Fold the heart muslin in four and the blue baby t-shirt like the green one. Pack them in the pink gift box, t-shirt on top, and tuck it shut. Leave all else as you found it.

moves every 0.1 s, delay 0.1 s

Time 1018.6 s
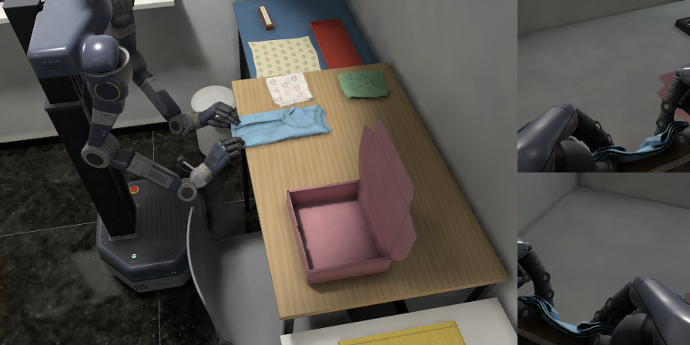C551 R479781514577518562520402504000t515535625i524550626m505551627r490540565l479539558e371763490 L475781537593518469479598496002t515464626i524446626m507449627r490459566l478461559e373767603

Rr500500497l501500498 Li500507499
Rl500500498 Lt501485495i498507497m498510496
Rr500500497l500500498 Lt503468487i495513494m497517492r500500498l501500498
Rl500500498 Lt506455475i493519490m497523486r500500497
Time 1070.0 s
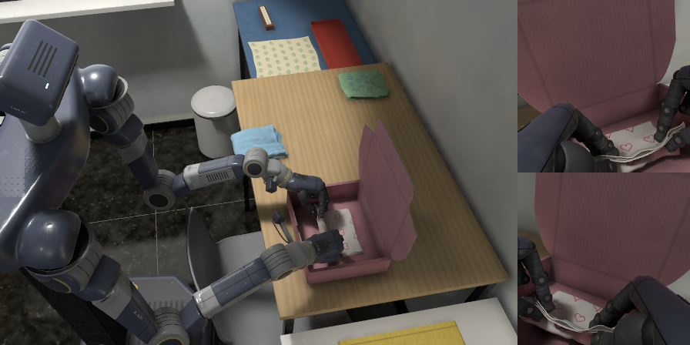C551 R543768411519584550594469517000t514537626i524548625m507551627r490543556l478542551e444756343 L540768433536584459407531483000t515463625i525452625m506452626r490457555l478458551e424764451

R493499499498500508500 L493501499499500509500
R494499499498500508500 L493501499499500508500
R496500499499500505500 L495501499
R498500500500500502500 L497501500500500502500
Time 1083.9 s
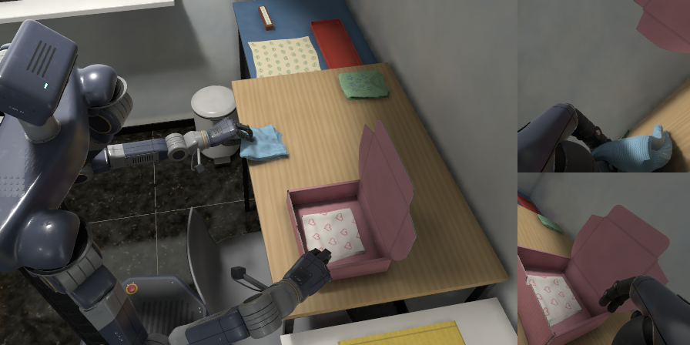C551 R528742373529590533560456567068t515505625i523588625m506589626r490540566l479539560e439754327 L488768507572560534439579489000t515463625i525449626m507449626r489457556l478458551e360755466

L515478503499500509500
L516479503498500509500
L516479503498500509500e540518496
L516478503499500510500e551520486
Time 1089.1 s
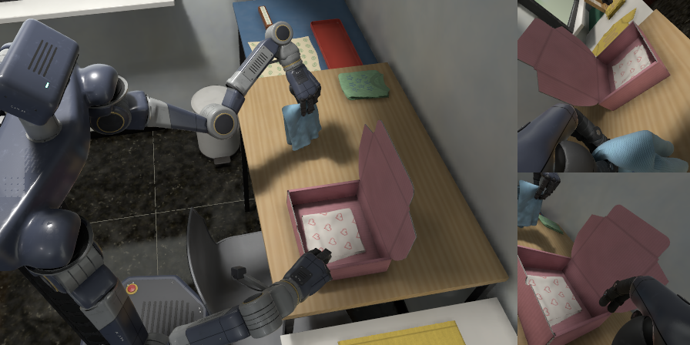C551 R528742373529590533560456567068t515505625i523588625m506589626r490540566l479539560e439754327 L532738506522597505459504591000t517463625i525449626m506451625r489457556l478458551e467724481

L507507489506515502500
L507509485507514502500
L506512481508509502500
L504514478508504502500
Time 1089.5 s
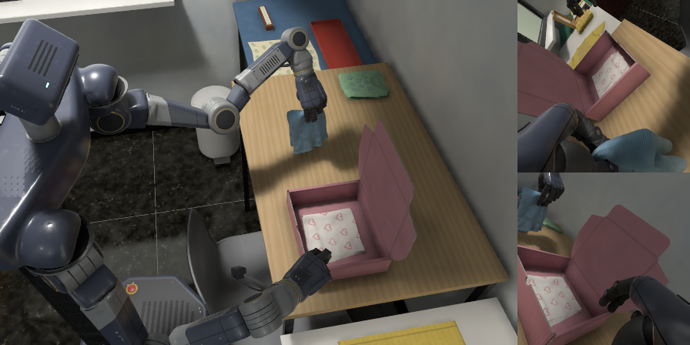C551 R528742373529590533560456567068t515505625i523588625m506589626r490540566l479539560e439754327 L536741501520598510479494598000t517463625i525449626m506451625r489457556l478458551e469719482

L502515476508502501500
L502514476508501501500e499512479
L502514476507501501500
L503513476506500501500
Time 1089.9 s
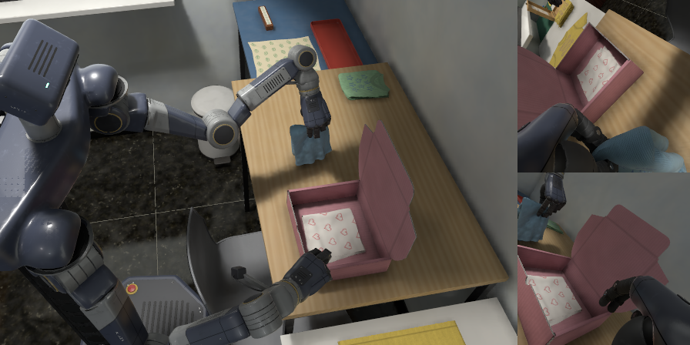C551 R528742373529590533560456567068t515505625i523588625m506589626r490540566l479539560e439754327 L538748491517596521482482597000t517463625i525449626m506451625r489457556l478458551e469725474

L503512475506500501500
L503511475506500501500
L502510474506500501500
L502509474505500500500
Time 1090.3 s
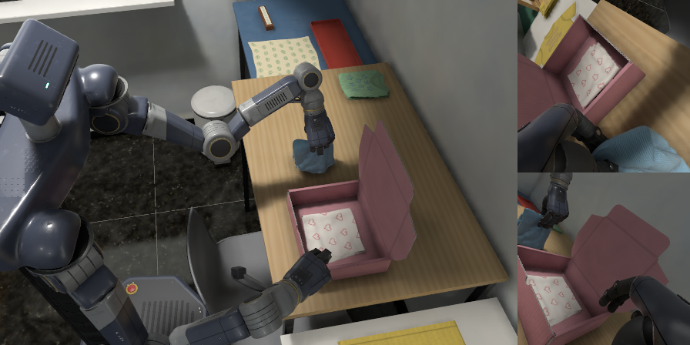C551 R528742373529590533560456567068t515505625i523588625m506589626r490540566l479539560e439754327 L539754481516594530483473595000t517463625i525449626m506451625r489457556l478458551e467729467

L503507474504500500500
L503507475504500501500
L502505481
L501502488501500500500
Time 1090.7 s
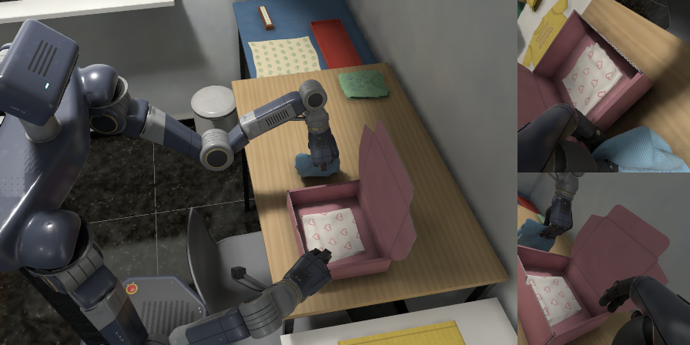C551 R528742373529590533560456567068t515505625i523588625m506589626r490540566l479539560e439754327 L541757470514592536483467593000t517463625i525449626m506451625r489457556l478458551e466731461

L500500495
hold
hold
hold
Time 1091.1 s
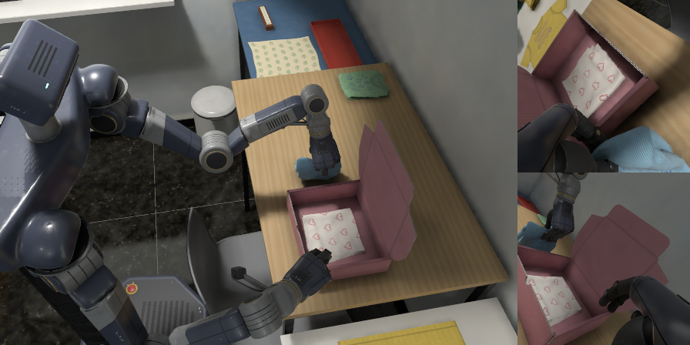C551 R528742373529590533560456567068t515505625i523588625m506589626r490540566l479539560e439754327 L542758468514592536483466593000t517463625i525449626m506451625r489457556l478458551e466731459

L498499500
hold
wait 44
L500499496501500500500
L501499491
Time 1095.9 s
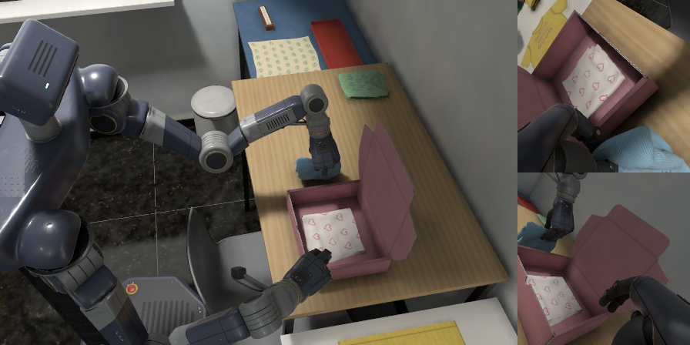C551 R528742373529590533560456567068t515505625i523588625m506589626r490540566l479539560e439754327 L542758468514592536483466593000t517463625i525449626m506451625r489457556l478458551e466731459

L501499486501500500500
L501499483501500500500
L501499482
L502499483501500500500
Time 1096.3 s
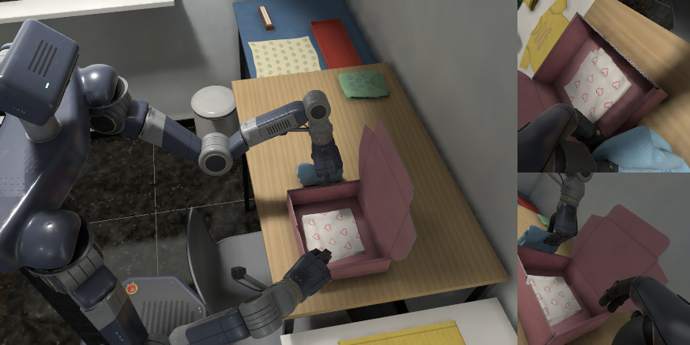C551 R528742373529590533560456567068t515505625i523588625m506589626r490540566l479539560e439754327 L543757462514592538483465592000t517463625i525449626m506451625r489457556l478458551e466731457

L502500483
L501500483501500500500
L501499482501500500500
L502499482501500500500
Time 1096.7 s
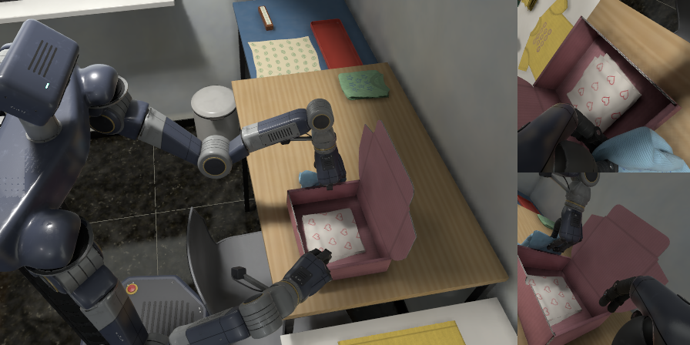C551 R528742373529590533560456567068t515505625i523588625m506589626r490540566l479539560e439754327 L544758454514591539483463591000t517463625i525449626m506451625r489457556l478458551e467730453

L502500483501500500500
L501500482
L501500483501500500500
L501501483
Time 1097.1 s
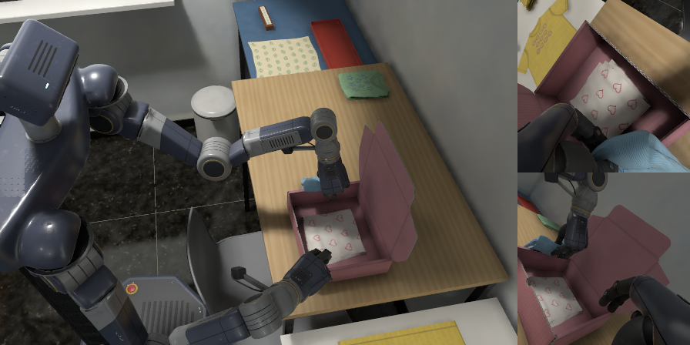C551 R528742373529590533560456567068t515505625i523588625m506589626r490540566l479539560e439754327 L546758446514590540483462591000t517463625i525449626m506451625r489457556l478458551e467728450

L502501483501500500500
L502500482
L501500482501500500500
L501501484
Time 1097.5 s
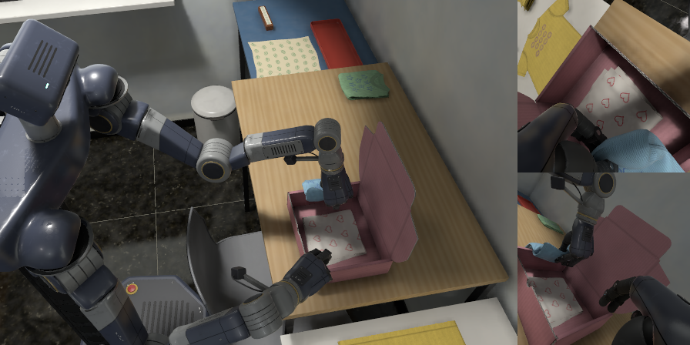C551 R528742373529590533560456567068t515505625i523588625m506589626r490540566l479539560e439754327 L547758437513590542484460590000t517463625i525449626m506451625r489457556l478458551e468725446

L501500488
L500499493
L499499497
hold
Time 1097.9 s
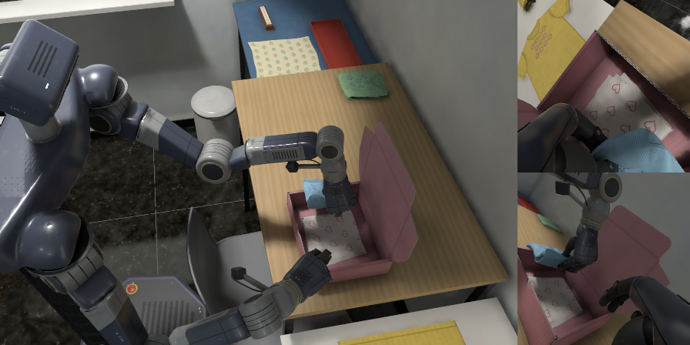C551 R528742373529590533560456567068t515505625i523588625m506589626r490540566l479539560e439754327 L548759434513590543484460590000t517463625i525449626m506451625r489457556l478458551e468724445

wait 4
L498500502
hold
hold
hold
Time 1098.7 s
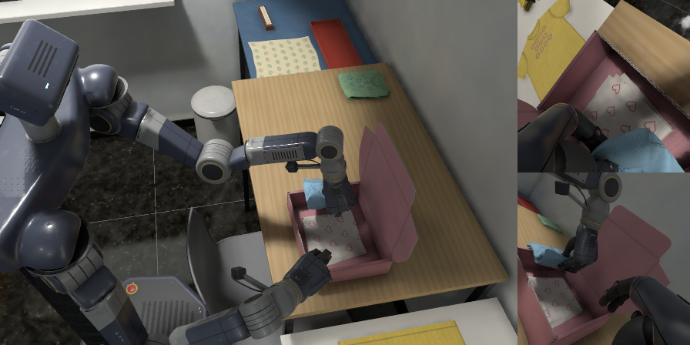C551 R528742373529590533560456567068t515505625i523588625m506589626r490540566l479539560e439754327 L548759434513590542483460590000t517463625i525449626m506451625r489457556l478458551e468724445

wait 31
L499499498
L500499493
L500499489
L501499487
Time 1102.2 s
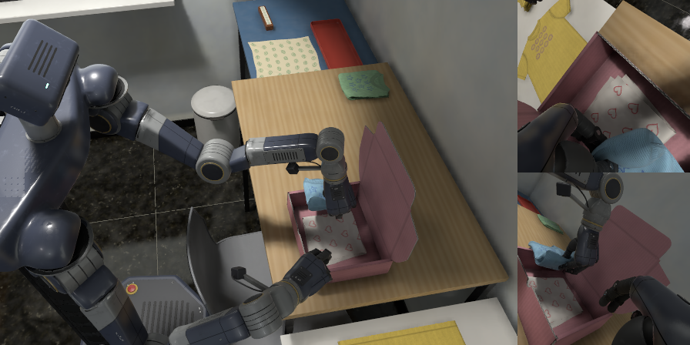C551 R528742373529590533560456567068t515505625i523588625m506589626r490540566l479539560e439754327 L548759432513590542483460590000t517463625i525449626m506451625r489457556l478458551e468724444

L501499486
L501499486
L501500486500501499500
L501500486
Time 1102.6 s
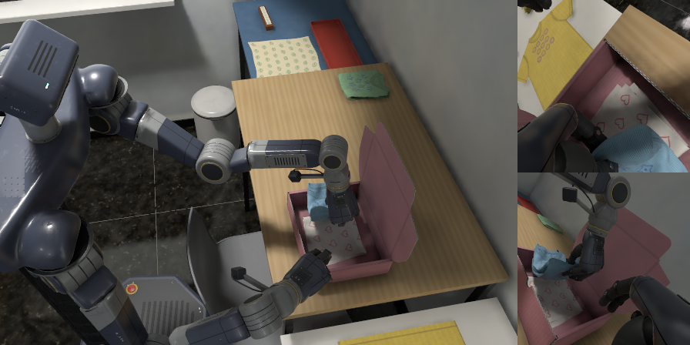C551 R528742373529590533560456567068t515505625i523588625m506589626r490540566l479539560e439754327 L549759425513590543484460590000t517463625i525449626m506451625r489457556l478458551e469720442

L500501487499500499500
L500501487498500499500
L500503487498501499500
L501504487498501498500
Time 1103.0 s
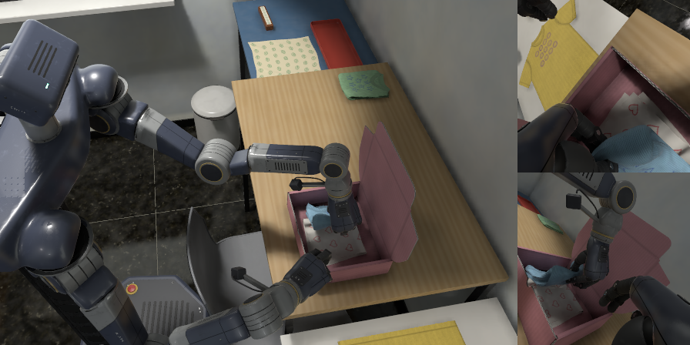C551 R528742373529590533560456567068t515505625i523588625m506589626r490540566l479539560e439754327 L550760419515590541484461591000t517463625i525449626m506451625r489457556l478458551e469718439

L500505488497500498500
L500507490497500498500
L500510492497500499500
L499511493497501499500
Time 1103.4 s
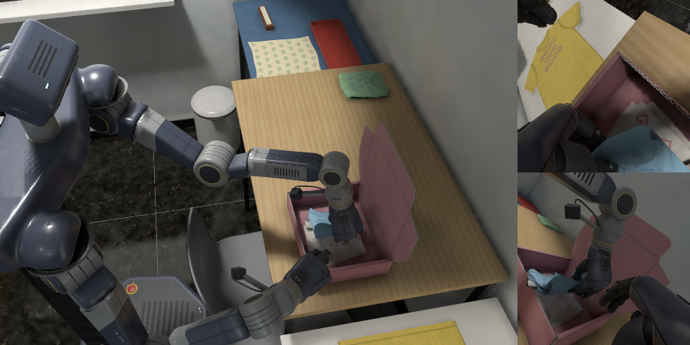C551 R528742373529590533560456567068t515505625i523588625m506589626r490540566l479539560e439754327 L552763413517591538483465592000t517463625i525449626m506451625r489457556l478458551e469718438

L499511494
L499511495498500499500
L499508497498500499500
L499505499498500499500
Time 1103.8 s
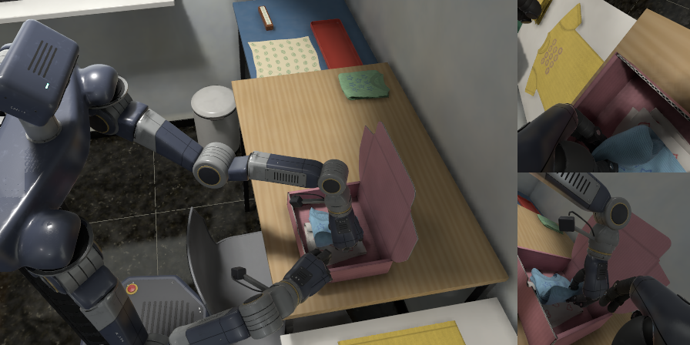C551 R528742373529590533560456567068t515505625i523588625m506589626r490540566l479539560e439754327 L552768410518592535483468593000t517463625i525449626m506451625r489457556l478458551e468719437

L498502500
hold
hold
L499499501
hold
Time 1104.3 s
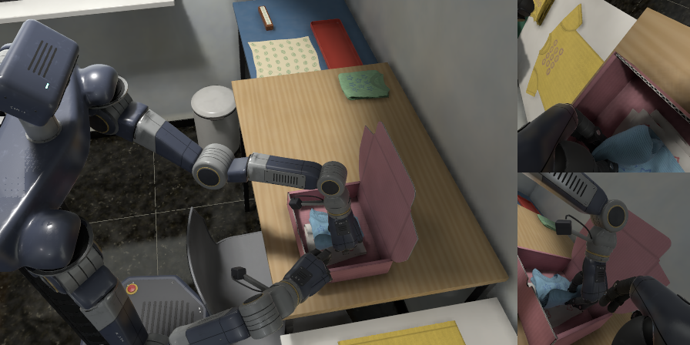C551 R528742373529590533560456567068t515505625i523588625m506589626r490540566l479539560e439754327 L552769410519592534483469594000t517463625i525449626m506451625r489457556l478458551e468721437

hold
hold
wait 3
L497494504
L497489507499500501500
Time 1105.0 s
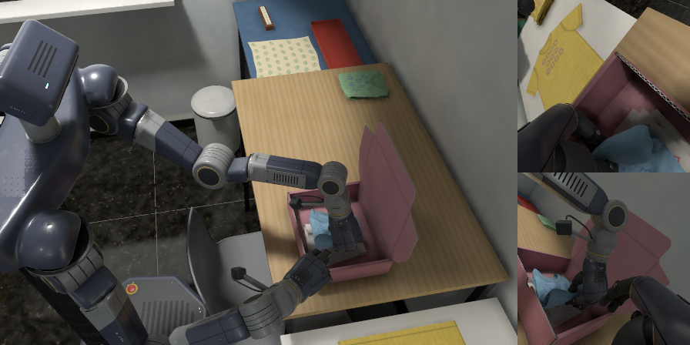C551 R528742373529590533560456567068t515505625i523588625m506589626r490540566l479539560e439754327 L552769410519592534483469594000t517463625i525449626m506451625r489457556l478458551e468720437

L497485510498500501500
L497481512497500500500
L496481514497499500500e501502502
L497482515496499501500e501499502
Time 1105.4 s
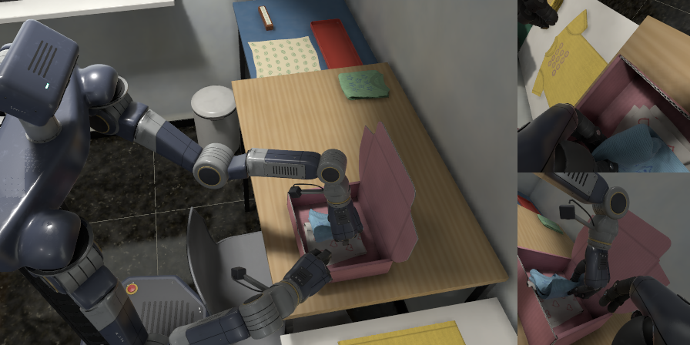C551 R528742373529590533560456567068t515505625i523588625m506589626r490540566l479539560e439754327 L551762414518593531483472595000t517463625i525449626m506451625r489457556l478458551e468722439

L496483515495500501500
L496483516495500500500
L496484516495500500500
L497484516495500500500
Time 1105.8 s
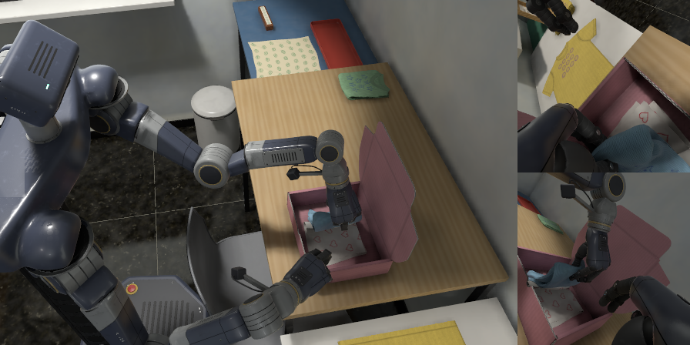C551 R528742373529590533560456567068t515505625i523588625m506589626r490540566l479539560e439754327 L550755420518595524483479596000t517463625i525449626m506451625r489457556l478458551e468723440

L497483517495500500500
L496484517494500499500
L496485518494500499500
L495486518494500500500
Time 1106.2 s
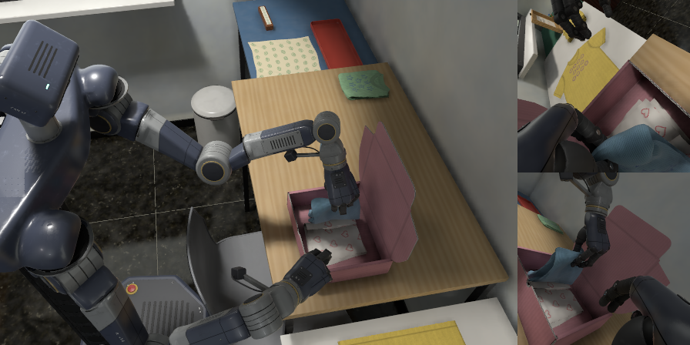C551 R528742373529590533560456567068t515505625i523588625m506589626r490540566l479539560e439754327 L549749427519597516482487598000t517463625i525449626m506451625r489457556l478458551e468724443

L496486518494500499500
L496486518494500499500
L496485517494500499500
L497483515493500499500
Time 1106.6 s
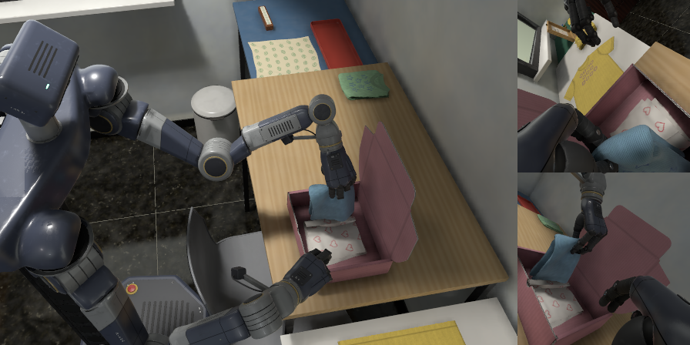C551 R528742373529590533560456567068t515505625i523588625m506589626r490540566l479539560e439754327 L548743434520598507482497598000t517463625i525449626m506451625r489457556l478458551e469724446

L497481512494500500500
L497480510495500500500
L497485507496500499500
L498491504
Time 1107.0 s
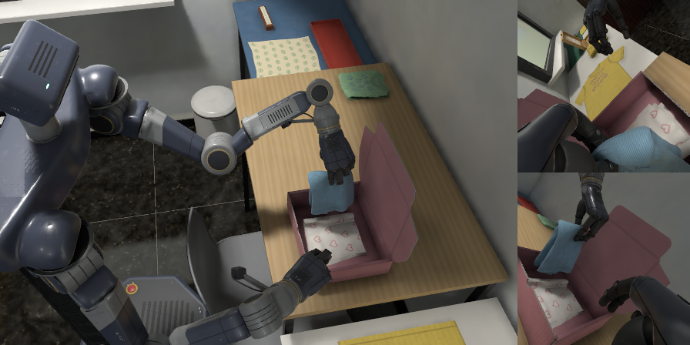C551 R528742373529590533560456567068t515505625i523588625m506589626r490540566l479539560e439754327 L547735439521598499482505598000t517463625i525449626m506451625r489457556l478458551e470722449

L499495502499500500500
hold
hold
hold
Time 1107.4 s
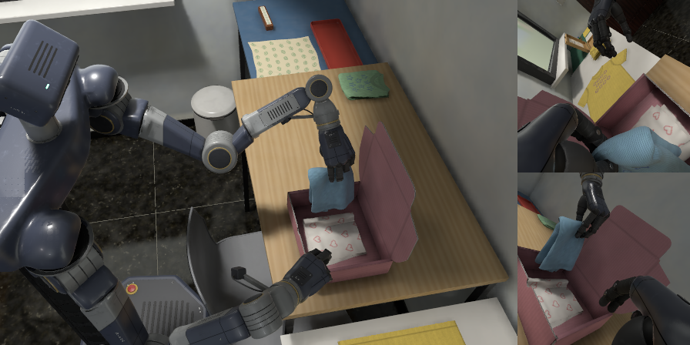C551 R528742373529590533560456567068t515505625i523588625m506589626r490540566l479539560e439754327 L547733439522598497482507598000t517463625i525449626m506451625r489457556l478458551e471721450

hold
hold
hold
hold
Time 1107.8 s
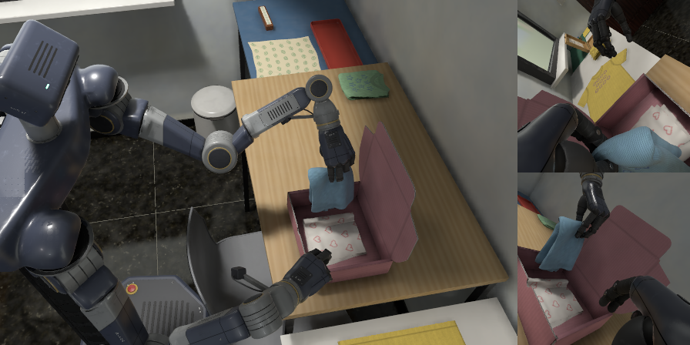C551 R528742373529590533560456567068t515505625i523588625m506589626r490540566l479539560e439754327 L547733439522598497482507598000t517463625i525449626m506451625r489457556l478458551e471721450

hold
hold
hold
hold
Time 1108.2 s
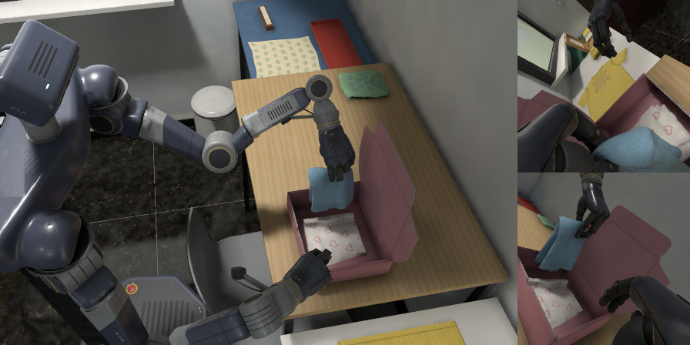C551 R528742373529590533560456567068t515505625i523588625m506589626r490540566l479539560e439754327 L547733439522598497482507598000t517463625i525449626m506451625r489457556l478458551e471721450

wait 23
R502499508497497500500t500502500i500498500m500498500 L498494501499500500500
R505499516495494500500t500510500i500490500m500489500 L498489502
R507499522493491500500t500511500i500488500m500488500e521484496 L498484503498500499500
R509499526491489499500t500511500i500488500m500488500 L498482504
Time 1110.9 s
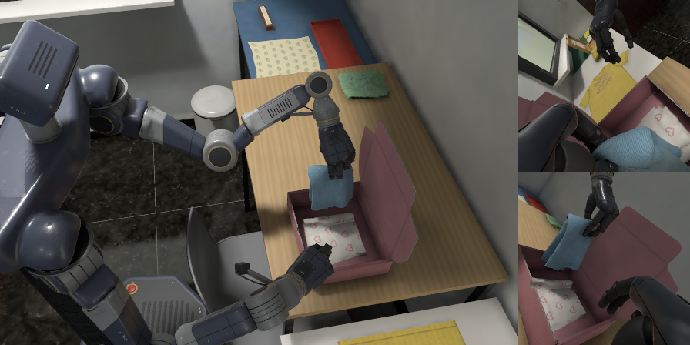C551 R530742378527592530556460573057t515510625i523582626m506582626r490540566l479539560e442752327 L547730439522598496482508598000t517463625i525449626m506451625r489457556l478458551e471720450

R510501528491488498500t500510500i500488500m500488500 L497481508498500500500
R510503529491488498500t500509500i500495500m500494500 L496484511
R509505529492488497500t500503500i500495500m500495500 L494489515499499500500
R509506528493488496500t500504500 L493493518
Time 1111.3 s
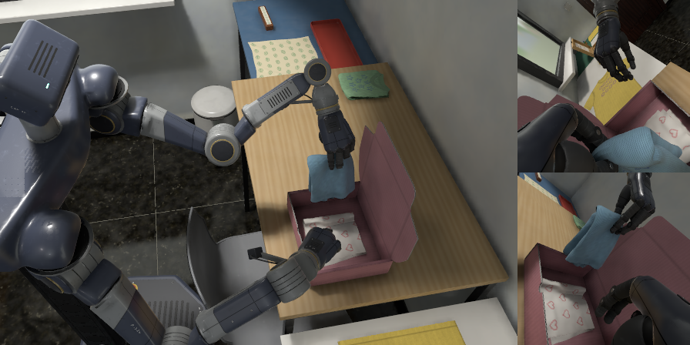C551 R534744389524595522540470586033t515522625i523571626m506570626r490540566l479539560e453744327 L546723443522597494482510598000t517463625i525449626m506451625r489457556l478458551e473716452

R509508527493487495500t500503499i500497499m500496499 L492497519500499500500
R509509527493487495500t501514496i499492498m500493497r500501498l500500498 L493498519500499500500
R509509527494488495500t500502500i500499500m500500499r499500500l501500500 L493499519500498500500
R508509527494488495500t500498501i500502501m500502501r500500501 L493499519
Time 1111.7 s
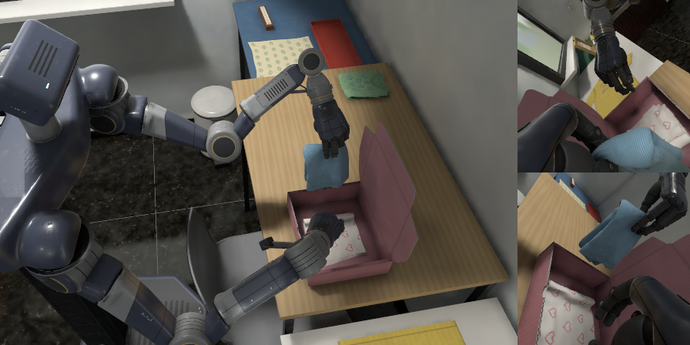C551 R539748401527595517521477595019t516531623i523564624m506564624r490541565l479539559e461738333 L543722451522597494480510598000t517463625i525449626m506451625r489457556l478458551e473717455

R508509527494487495500i501504501l500500501 L492500519500499500500
R508510526494487495500 L492499519500499500500
R508514525495488495500 L493499519500499500500
R508518522496489495500 L493499519500499500500
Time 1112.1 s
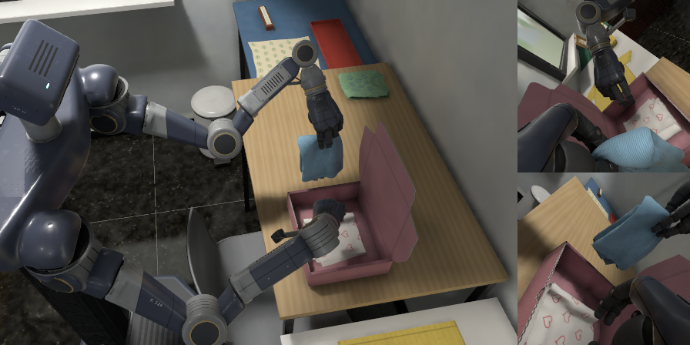C551 R543752413531594514500485599027t515526624i524568625m506568626r490540566l479539560e468733341 L540722459523597495478510597000t517463625i525449626m506451625r489457556l478458551e473718459

R507523517498491496500 L493499518500499500500e498504515
R505527513501493497500 L493499518500499500500e497506523
R504529510502495498500 L492500518500499500500e495508527
R503528509502496498500 L492500517500499500500e495506526
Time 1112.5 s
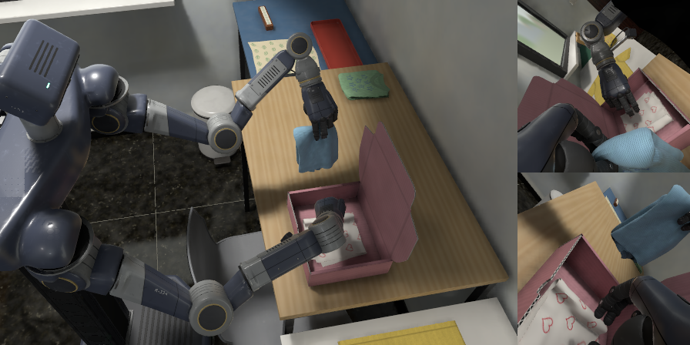C551 R546763420534593516487487598027t515526624i524568625m506568626r490540566l479539560e470731348 L538722468523597495477510597000t517463625i525449626m506451625r489457556l478458551e472720466

R502521506501497499500 L494500513e496503519
R501513503501498499500 L496499508499499500500e498501511
R500505501 L498499503e500500505
hold
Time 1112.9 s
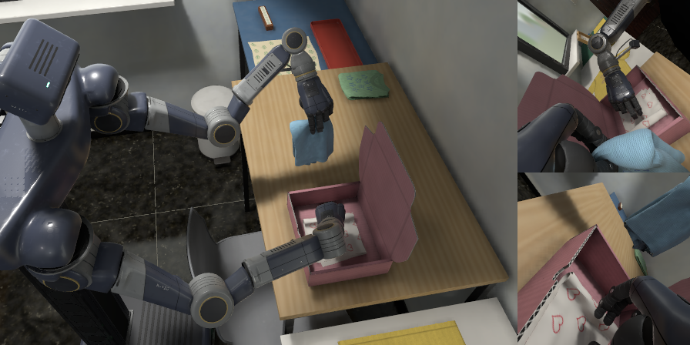C551 R548772423535592519483486598027t515526624i524568625m506568626r490540566l479539560e470732352 L536722473523597495476511596000t517463625i525449626m506451625r489457556l478458551e470722474

hold
hold
R498499499
hold
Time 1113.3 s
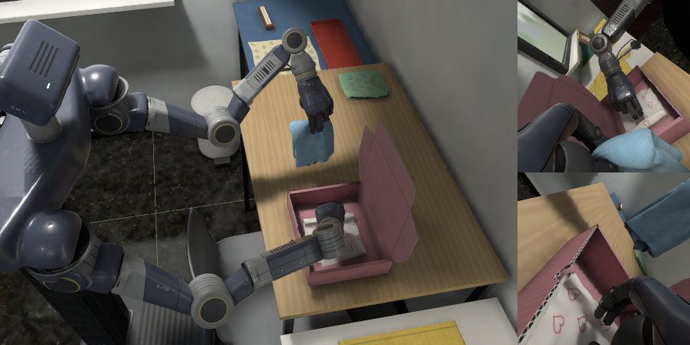C551 R547772423535592519483486597027t515526624i524568625m506568626r490540566l479539560e470733353 L536722473523597495476511596000t517463625i525449626m506451625r489457556l478458551e470722474

hold
L498499498
hold
hold
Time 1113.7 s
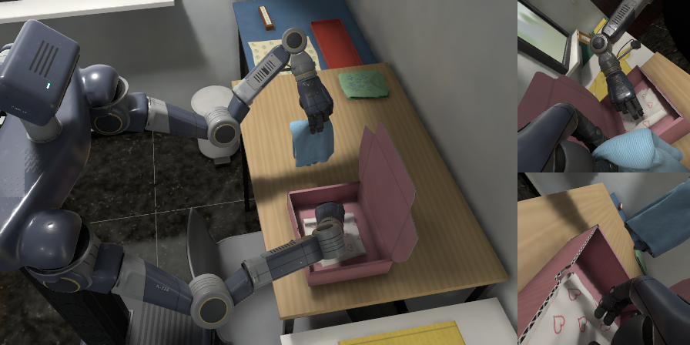C551 R547772423535592519483486597027t515526624i524568625m506568626r490540566l479539560e470733352 L536722473523597495476511596000t517463625i525449626m506451625r489457556l478458551e470722474

L499499499
hold
hold
hold
hold
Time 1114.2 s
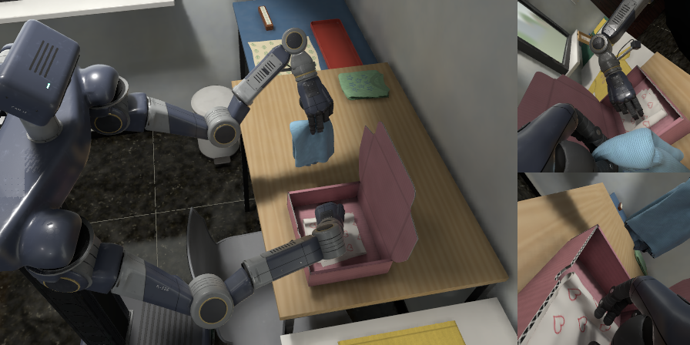C551 R547772423535592519483486597027t515526624i524568625m506568626r490540566l479539560e470733352 L536722473523597495476511596000t517463625i525449626m506451625r489457556l478458551e470722474

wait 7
R499506497
R499513496
R499515497
R499511499
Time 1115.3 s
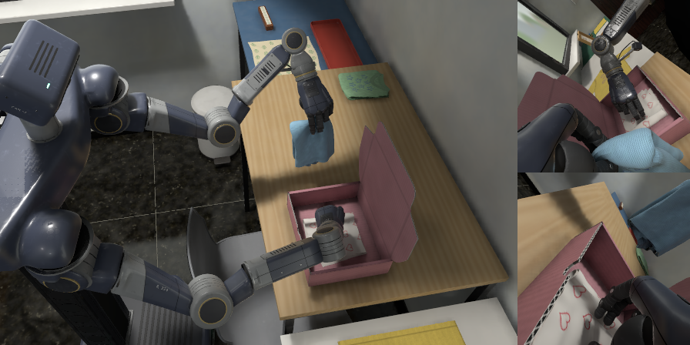C551 R547775422535592519483486597027t515526624i524568625m506568626r490540566l479539560e469734353 L536722473523597495476511596000t517463625i525449626m506451625r489457556l478458551e470722474

R499506499
hold
hold
hold
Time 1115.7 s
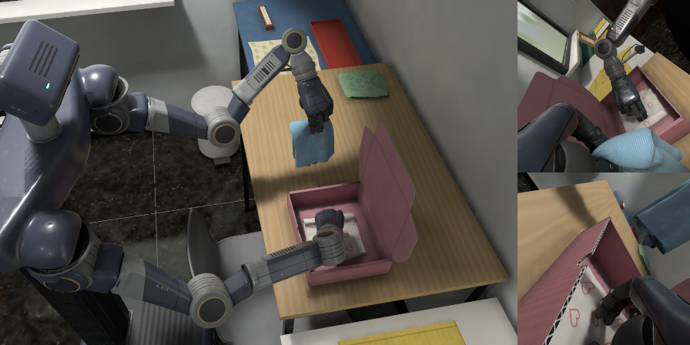C551 R548778422535592520483486597027t515526624i524568625m506568626r490540566l479539560e469734353 L536722473523597495476511596000t517463625i525449626m506451625r489457556l478458551e470722474

hold
R498500504499500500500t500496500i500504500m500504500
R497500508498500500500t500485500i500512500m500512500
R497500510497500500500t501475499i500520500m500520500
R497500510497500499500t502467498i500523500m500523500
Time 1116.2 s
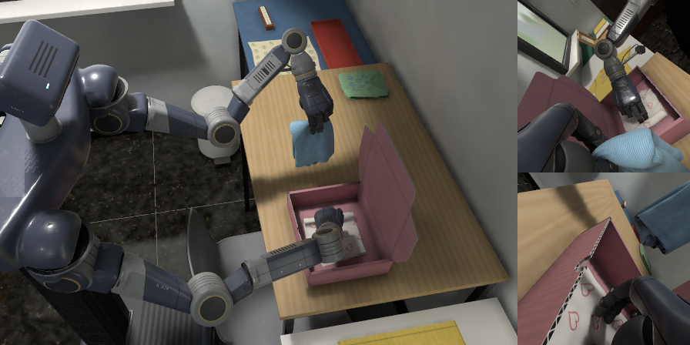C551 R547778424535592518483487598036t514521624i524573626m506572626r490540566l479539560e469734354 L536722472523597495476511596000t517463625i525449626m506451625r489457556l478458551e470722474

R497500509497500499500t502470497
R497501507498500500500t502478496
R498500506498500500500t502489497e504493505
R497499506t501497499
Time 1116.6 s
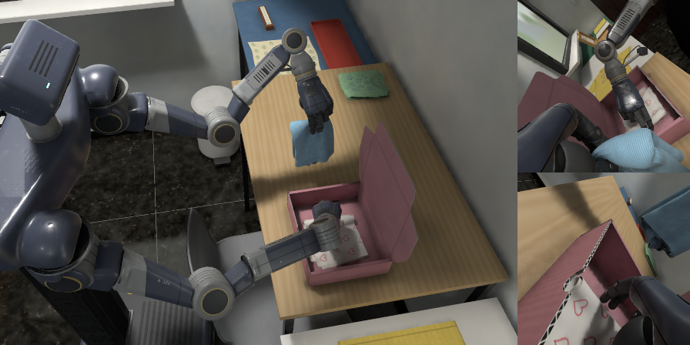C551 R547778428535592514483492598093t515487622i524595626m506595626r490540566l479539560e470733357 L536722473523597495476511596000t517463625i525449626m506451625r489457556l478458551e470722474

R497498505499500499500t501503501
R498499504t499512503
R499499502t499513503
R498499500500500500500t499510502
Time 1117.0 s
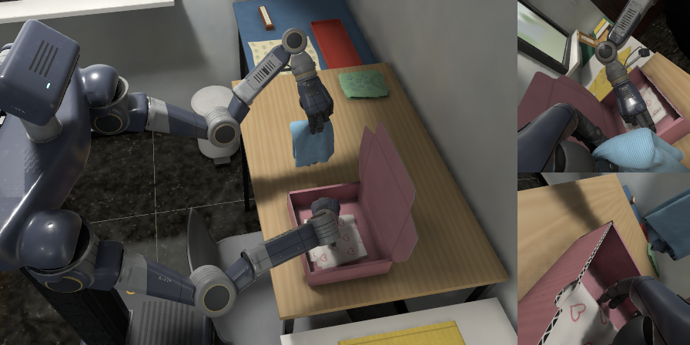C551 R546778430536592512482494598092t516488622i524595626m506595626r490540566l479539560e470731358 L536722473523597495476511596000t517463625i525449626m506451625r489457556l478458551e470722474

R498499500t500507501
Rt500505501
hold
hold
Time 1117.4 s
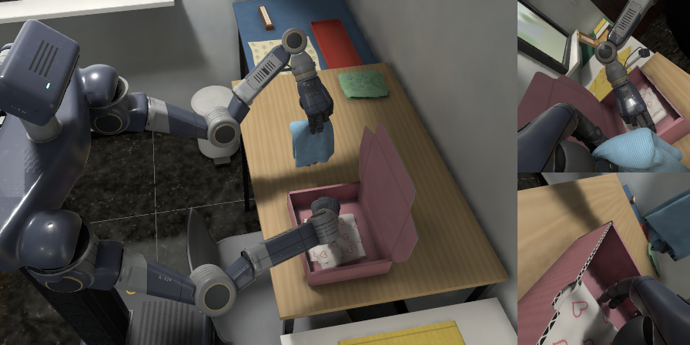C551 R546778431536593512482494598082t515498624i524595626m506595626r490540566l479539560e471731358 L536722473523597495476511596000t517463625i525449626m506451625r489457556l478458551e470722474

hold
hold
Rt501501500
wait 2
R499492499t502500501
R498483498
R498475495500501501500t500499500
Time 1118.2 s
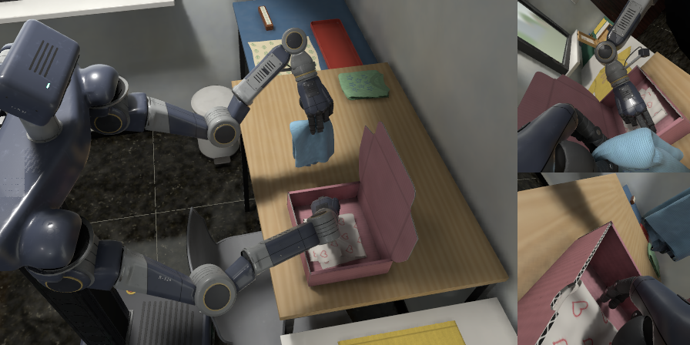C551 R546777431536593512482494598080t515500625i524595626m506595626r490540566l479539560e471731358 L536722473523597495476511596000t517463625i525449626m506451625r489457556l478458551e470722474

R497472491501503503500
R496472486502505504500t499499499
R496474483502506505500
R496476481502506505500
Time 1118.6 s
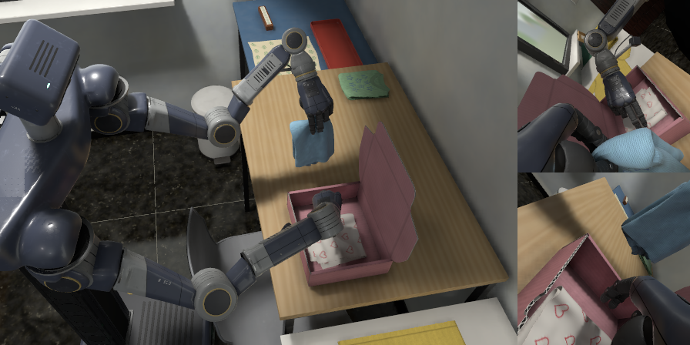C551 R545766427533594512487492599081t515499625i524595626m506595626r490540566l479539560e472730354 L536722473523597495476511596000t517463625i525449626m506451625r489457556l478458551e470722474

R495476480502507505500
R494479478502508506500e499497482
R493483476503509507500
R492486473504509507500
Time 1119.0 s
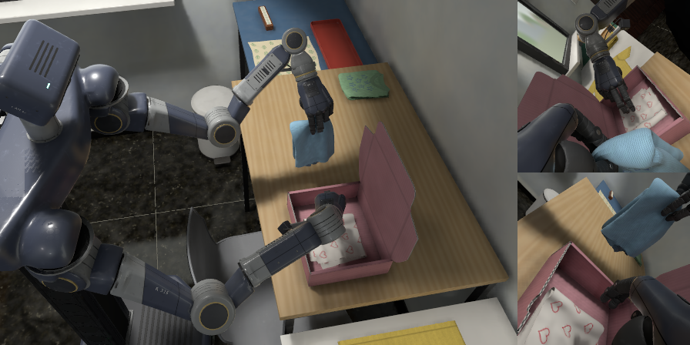C551 R544756419527596511498489599082t515498624i524595626m506595626r490540566l479539560e471729347 L536722473523597495476511596000t517463625i525449626m506451625r489457556l478458551e470722474

R491488472504510507500
R491489472503511507500
R491489474503510506500
R493491481503507505500
